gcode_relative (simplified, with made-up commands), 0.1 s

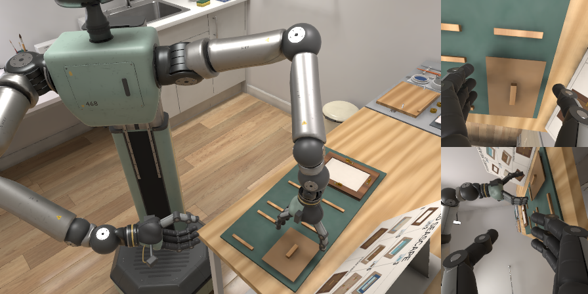R 436 237 139, -17 98 -10, 0 -11 -99, 49, tips 0 -34 145, 23 33 147, 0 33 147, -23 33 147. L 424 549 68, -1 -3 -100, 70 71 -3, 116, tips 0 68 145, 23 -66 146, 0 -66 147, -23 -66 146. Base. Camera 1032 339 904, -78 -1 -63, 3 100 -6

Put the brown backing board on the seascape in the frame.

T1 G91 G1 X0.0 Y0.0 Z0.0 A0.0 B0.0 C0.0 S49.7
T2 G91 G1 X-0.5 Y-0.5 Z-2.5 A0.0 B0.0 C0.0 S116.2
